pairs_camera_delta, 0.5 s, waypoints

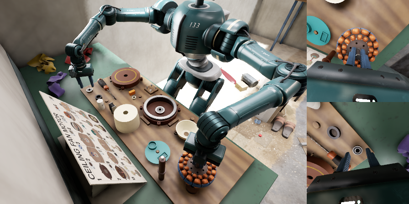R -370 -94 946, 1 71 70, -98 13 -11, 47. L 154 207 579, 2 70 71, 87 34 -36, 15. Base. Camera 1485, -1 -71 -71

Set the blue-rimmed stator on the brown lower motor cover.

R: position x=+0 y=+0 z=+1 rotation rx=-0.1 ry=+0.0 rz=+0.0 | L: position x=-65 y=-161 z=+107 rotation rx=+0.0 ry=-0.6 rz=+0.4 grip=-8 | base forward=+0 left=+0 turn_left=+0.0
